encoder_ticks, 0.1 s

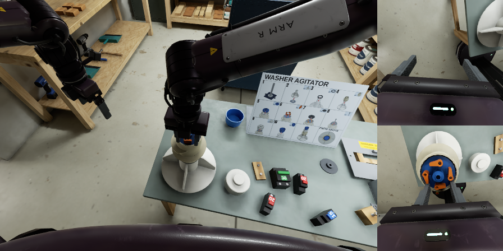R joints 121 5 -118 106 -58 23 -161, 404 23 1000, 0 -1 -100, -16 -99 1, 46. L joints 129 50 -138 96 -71 22 99, 502 340 1021, 0 0 -100, -50 -87 0, 110. Torso joints 762. Base. Camera 129 6 1463, 58 3 -81, 5 -100 0
3429,2104,704,3250,1388,2315,214,46,3521,2618,472,3143,1242,2298,3180,110,762,0,0,2048

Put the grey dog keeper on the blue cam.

3432,2105,705,3251,1387,2317,215,46,3521,2619,472,3144,1241,2297,3180,110,762,0,0,2048
